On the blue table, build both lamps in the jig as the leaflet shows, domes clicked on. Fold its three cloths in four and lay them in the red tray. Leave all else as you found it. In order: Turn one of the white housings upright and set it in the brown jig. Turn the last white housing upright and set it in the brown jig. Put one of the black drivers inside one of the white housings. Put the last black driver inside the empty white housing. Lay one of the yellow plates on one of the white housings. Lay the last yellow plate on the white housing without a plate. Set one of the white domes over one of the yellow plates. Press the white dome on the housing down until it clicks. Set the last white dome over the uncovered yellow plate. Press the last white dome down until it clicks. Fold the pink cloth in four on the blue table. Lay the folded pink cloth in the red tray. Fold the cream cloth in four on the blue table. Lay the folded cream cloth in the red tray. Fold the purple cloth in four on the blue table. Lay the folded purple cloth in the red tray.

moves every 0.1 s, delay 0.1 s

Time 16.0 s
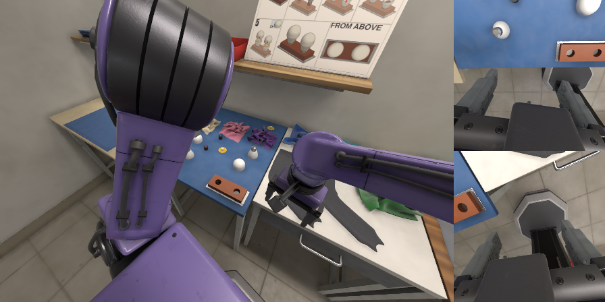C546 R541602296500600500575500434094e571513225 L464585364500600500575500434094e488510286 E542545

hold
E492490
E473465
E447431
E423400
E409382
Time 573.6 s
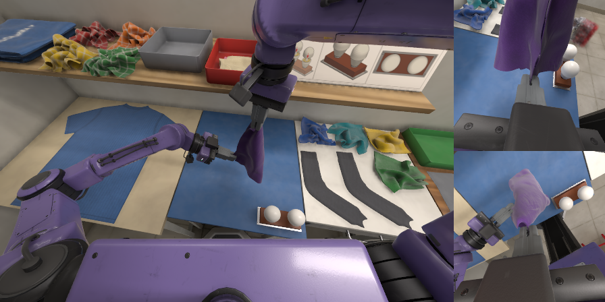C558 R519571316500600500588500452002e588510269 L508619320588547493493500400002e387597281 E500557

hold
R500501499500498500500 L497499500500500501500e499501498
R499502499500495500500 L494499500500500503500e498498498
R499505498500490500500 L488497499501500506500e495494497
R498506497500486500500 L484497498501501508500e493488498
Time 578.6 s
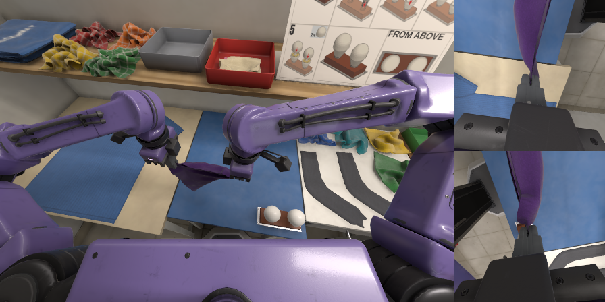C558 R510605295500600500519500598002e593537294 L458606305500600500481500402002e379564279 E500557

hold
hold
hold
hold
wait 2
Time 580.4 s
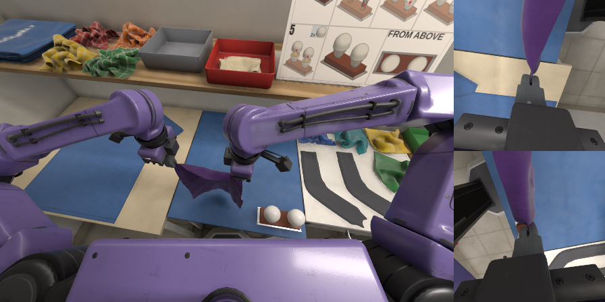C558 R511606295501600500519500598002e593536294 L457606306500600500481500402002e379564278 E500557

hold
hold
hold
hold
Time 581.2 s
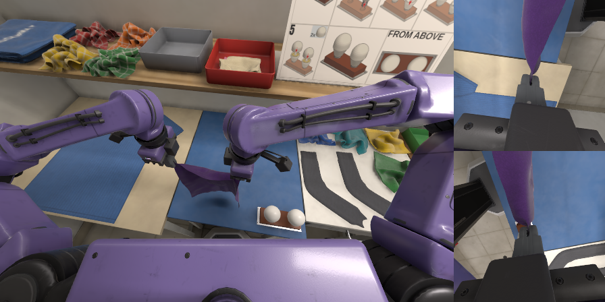C558 R511606295501600500519500598002e593536294 L457606306500600500481500402002e379564278 E500557

hold
hold
hold
hold
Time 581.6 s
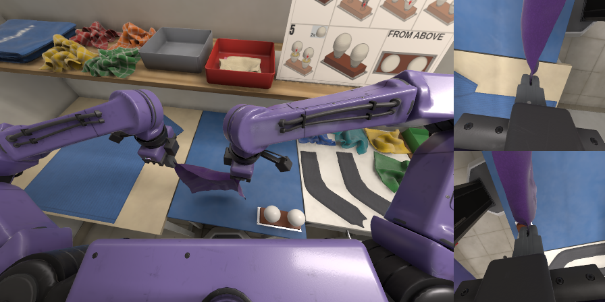C558 R511606295501600500519500598002e593536294 L457606306500600500481500402002e379564278 E500557

hold
hold
hold
hold
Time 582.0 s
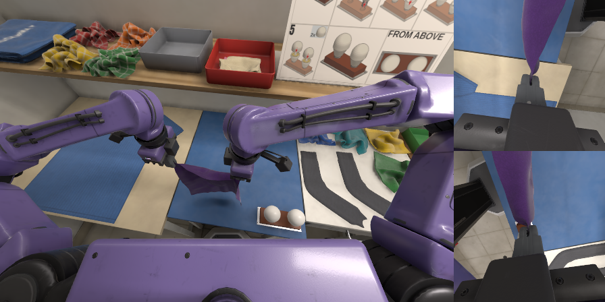C558 R511606295501600500519500598002e593536294 L457606306500600500481500402002e379564278 E500557

hold
hold
hold
hold
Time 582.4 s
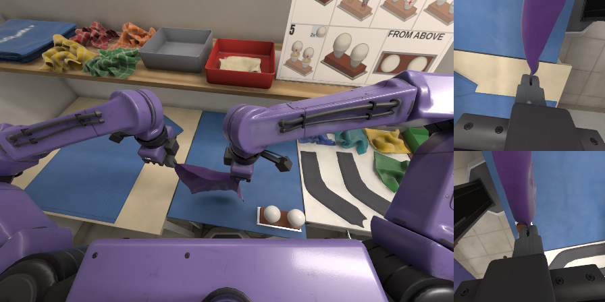C558 R511606295501600500519500598002e593536294 L457606306500600500481500402002e379564278 E500557

hold
hold
hold
hold
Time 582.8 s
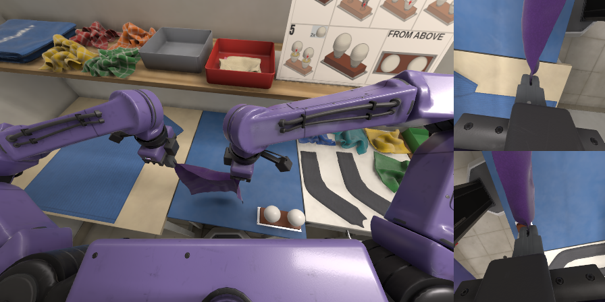C558 R511606295501600500519500598002e593536294 L457606306500600500481500402002e379564278 E500557

hold
hold
hold
hold
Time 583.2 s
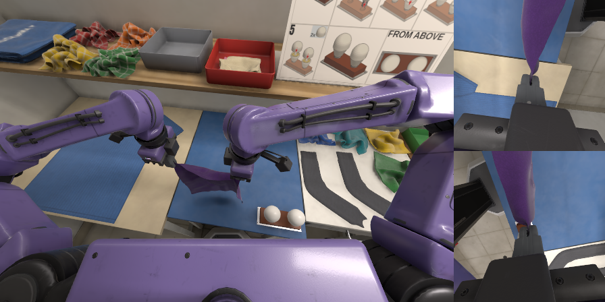C558 R511606295501600500519500598002e593536294 L457606306500600500481500402002e379564278 E500557

hold
hold
hold
R501504500500500500504 L500504500500500500504
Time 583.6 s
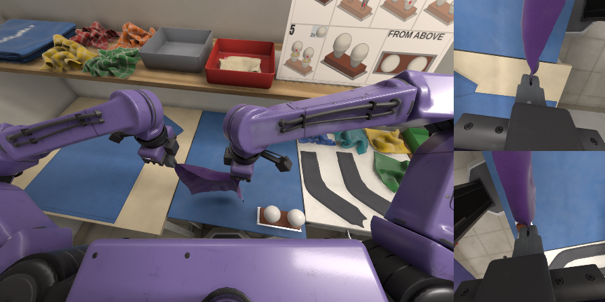C558 R511606295501600500519500598002e593536294 L457606306500600500481500402002e379564278 E500557

R502510499 L500509500
R503517499 L500516502
R504522501e503514506 L501521506
R505526506 L503524513
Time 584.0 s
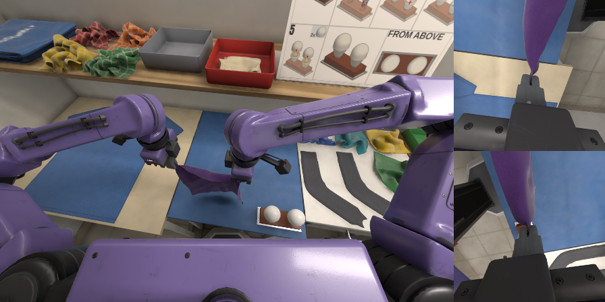C558 R511609295501600500519500598002e593538295 L457609306499600500481499402002e379565278 E500557

R507528511 L505524521
R508528518 L506524526
R508526523 L506524528
R507526525e506521506 L506526527e510517511
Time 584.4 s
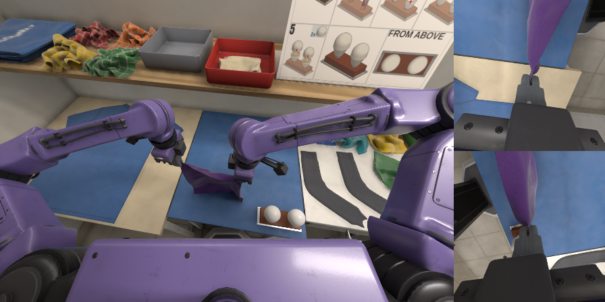C558 R514620300501600500519500598002e595545298 L458619314499600499481499402002e382570282 E500557

R506526526e503523507 L505528526
R505528525 L505530524
R505529524 L505531524
R505530522 L505531523
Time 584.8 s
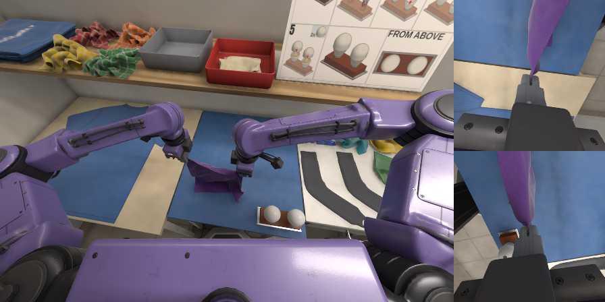C558 R516630309501600499519500598002e596553300 L460629323499600499481499402002e385576286 E500557

R505530522 L505531523
R505531522e500522505 L505530523e511518508
R505530522 L504530524e512518508
R505530522 L505530524e513519508
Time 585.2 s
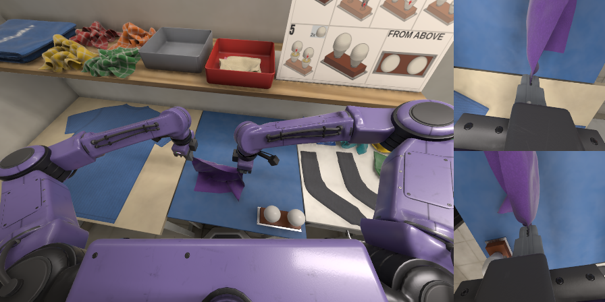C558 R517641317501600500519500598002e595560302 L462640331499600499481499402002e390582290 E500557

R505530523 L505530525
R505529523 L505529525
R504528524 L505529526
R505527525 L505528526
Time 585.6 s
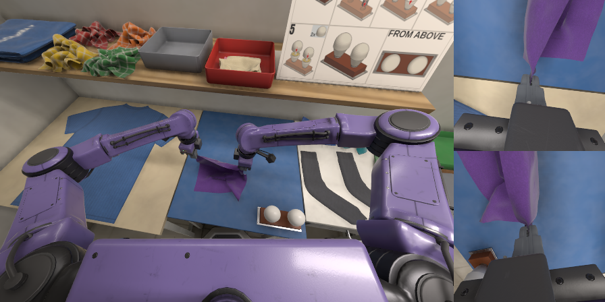C558 R519651325501600500519500598002e594566303 L464651340499600499481499402002e395587293 E500557

R505527527 L506526528e519517508
R506525528 L506525529e521516509
R506523529 L506524530
R506521530e494517502 L506523531
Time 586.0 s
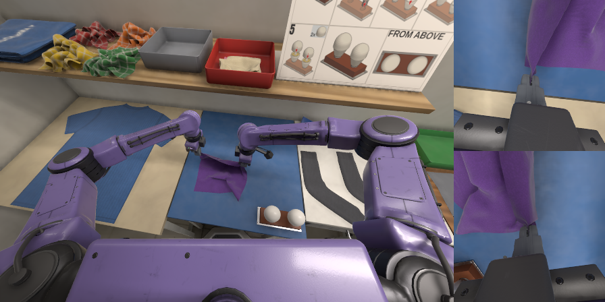C558 R521660335501600500519500598002e591572305 L466660350499600499481499402002e403593297 E500557

R506519530e493517502 L506520531
R506516530 L506516530
R506512527 L506513528
R505508522 L505509523
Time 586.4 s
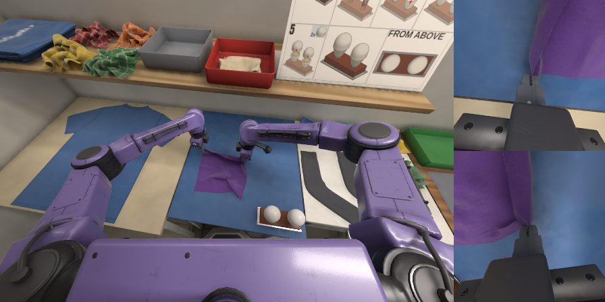C558 R523666346501600500519500598002e588577306 L468667360499600499481499402002e412595300 E500557

R503505516 L503506517
R502503509 L502502509
L501500504
hold
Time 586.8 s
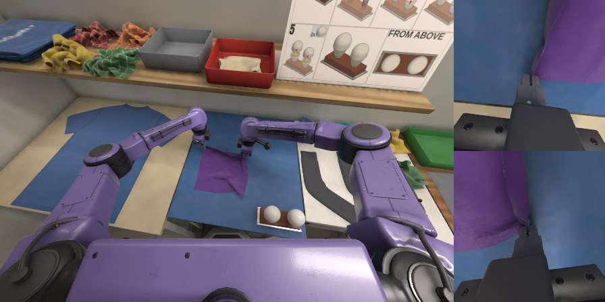C558 R524668350501600500520500598002e586579306 L468668365500600500481499402002e416596302 E500557

hold
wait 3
R500498498 L499498497
R499495495500499500500 L499495494e494502497
R499492491 L499492489
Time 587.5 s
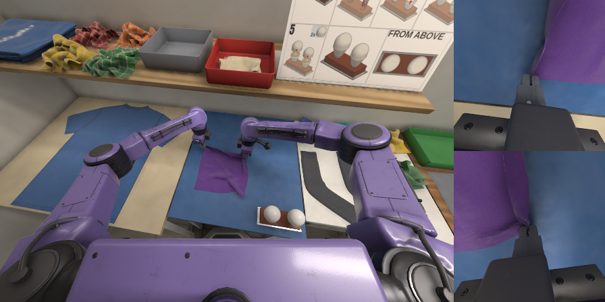C558 R524668350501600500519500598002e587578306 L468668365500600500481500402002e415596302 E500557

R499489488 L498489484
R499488485 L498487480500499500500
R499486483500499500500e509494497 L497486477
R498486480 L497486475
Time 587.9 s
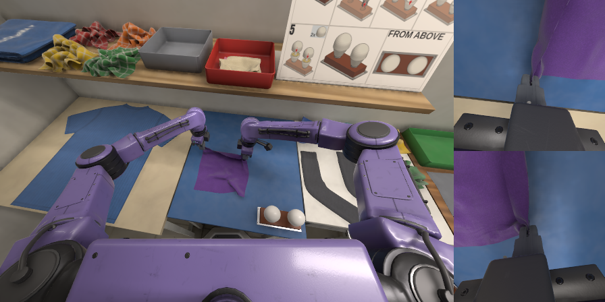C558 R524664345501600500519500598002e590575305 L468664359500600500481500402002e409594300 E500557

R498486480 L497487473499499500500
R498488479499499500500 L497488472e481496491
R498489479 L497488473
R498490478499499500500 L497489473500499500500
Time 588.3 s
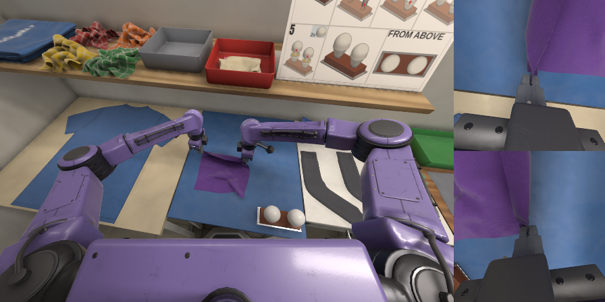C558 R523660339500600500518499598002e592573304 L467660351500600500482500402002e403592297 E500557

R498490478500499500500 L497491473
R498492477500499500500 L497493472499499500500
R498494477500499500500e506496497 L497494471499499500500e485499489
R498497476e506498497 L497497471499499500500
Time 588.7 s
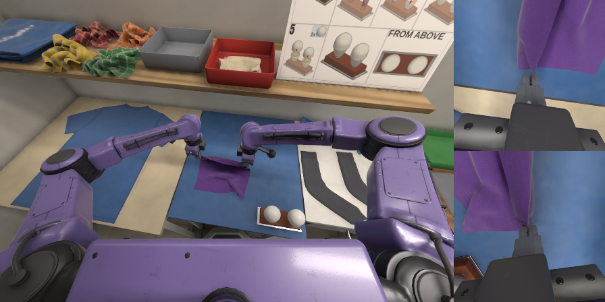C558 R522656331500600500516500599002e595569303 L466656340500600500483500401002e396590293 E500557

R498500477499498500500e503502498 L496500471
R498503477 L496503472500499500500
R498506477 L496505471
R498508477500499500500 L497507472500498500500
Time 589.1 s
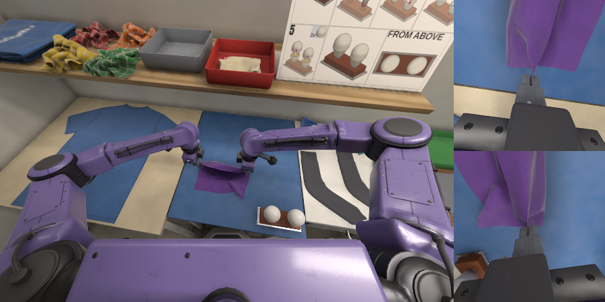C558 R521656322501600500515500599002e596569302 L465656330500600500485500401002e391591289 E500557

R498510478 L497509472
R498512479 L497512474
R498514481500499500500 L497514475499499500500
R498515482e500510500 L497515476
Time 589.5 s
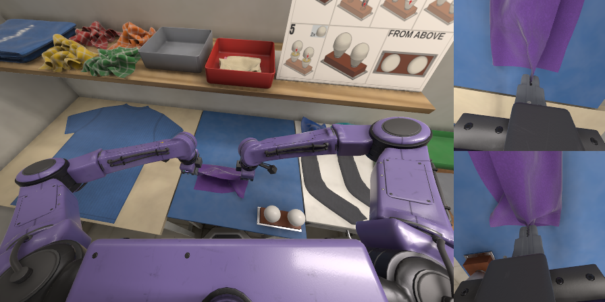C558 R521659316501600500514500599002e596570302 L464659321500600500486500401002e388591286 E500557

R499516483e499513500 L498516476
R499515484500499500500 L498516478e495509490
R499514486 L498515482500499500500e496509491
R499512490 L498513486
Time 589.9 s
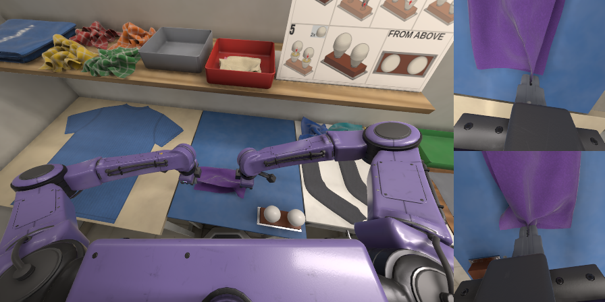C558 R520665309501600500513500599002e595575303 L463665312500600500487500401002e386594282 E500557

R499508493 L499509490
R500505496
R500502498 L500502497
hold
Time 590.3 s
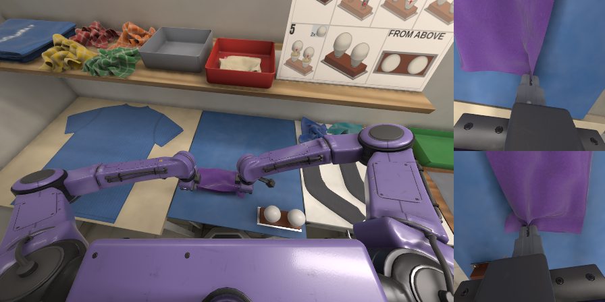C558 R520668306501600500512500599002e595576303 L462668309500600500488500401002e386595281 E500557

hold
hold
R500501499500500500490 L499501502500500500490
R501502497500500500540 L498502503500500500540
R501502497500500500540 L498502502500500500540
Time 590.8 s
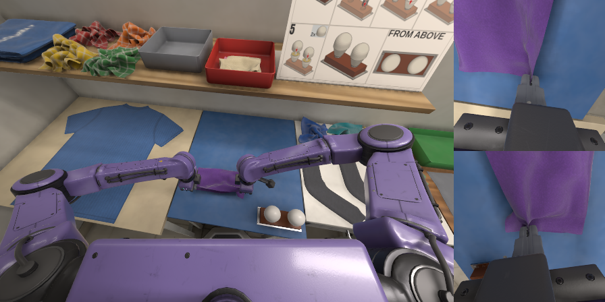C558 R520668306501600500512500599002e595576303 L462668309500600500488500401002e385595281 E500557

R500502498500500500540 L499501501500500500540
R500501499500500500529 L500501500500500500529
hold
hold
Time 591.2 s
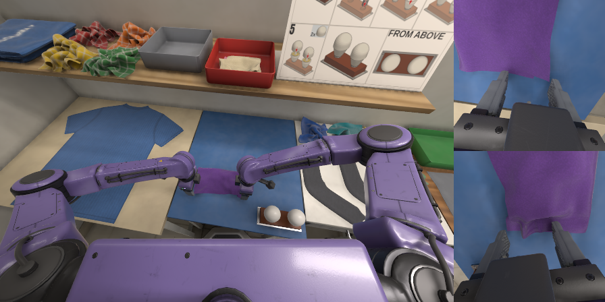C558 R520669306501600500512500599071e595576303 L462669310500600500488500401070e385595281 E500557

R500499500 L500499500
R500496500 L500496500
R500492500 L500492500
R500485500 L500485500
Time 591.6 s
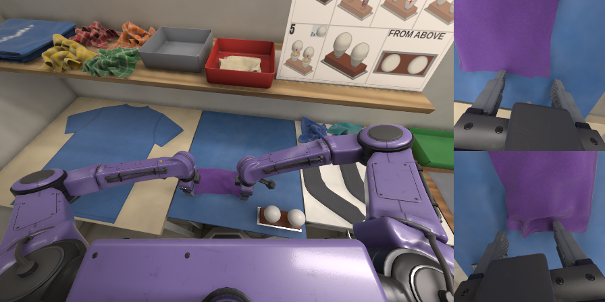C558 R520668305501600500512500599071e595575303 L462668309500600499488499401070e385594281 E500557

R500481501 L500481500
R500484500 L500484500
R500492500
hold
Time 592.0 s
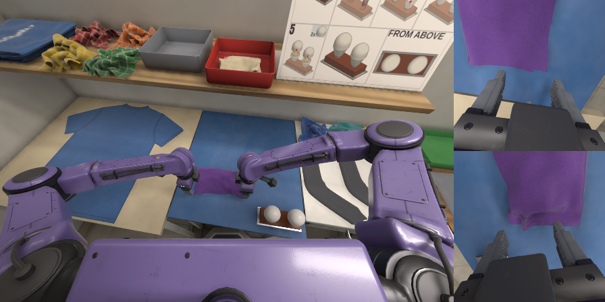C558 R520663306501600500512500599071e596572303 L462663310500600500488500401070e384592281 E500557

hold
R503497500500500501500 L503500500500498500485
R506494500 L507499500500495500500
R511488500500500502500 L512497500500491500500e508505507
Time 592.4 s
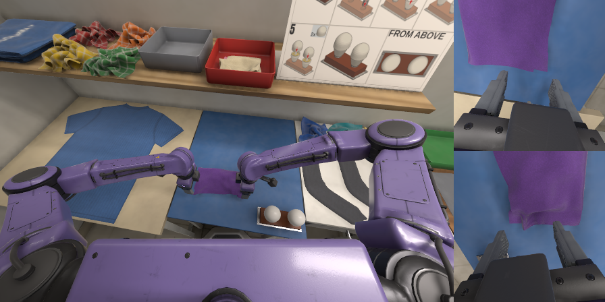C558 R521662306500600500512500599071e598571302 L463663310500600500490500401055e385592282 E500557

R515484500501501503500 L515496501500488500500
R520480501501501503500e530494480 L519496501500485500500
R523478500501502504500e533493475 L521496501500483500500
R524476500500501504500e534492472 L523495501500482500500
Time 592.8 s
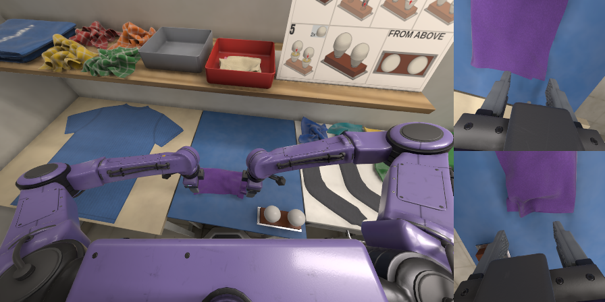C558 R527655306496600501514500599071e607569296 L469661310500600499507499400055e389593286 E500557

R525476500500501504489 L523495501500482500500
R525476500500501504500 L524495501500482500500
R525477499501501504500 L523495501500481500500
R526478498501501505500 L523495502500481500500e519501514
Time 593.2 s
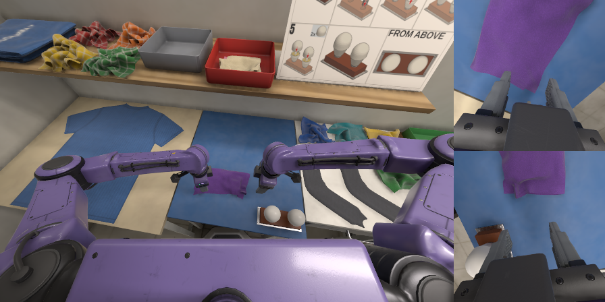C558 R536647306491600501515500599060e618566284 L477660310500600499529499404055e396593292 E500557

R527479497501501505500 L524495502501482500484e520501514
R527480497500501505500 L524497502500482500500e522503513
R527481496500501505500 L525498502500482500500
R528481496501501505500 L525500502500481500500
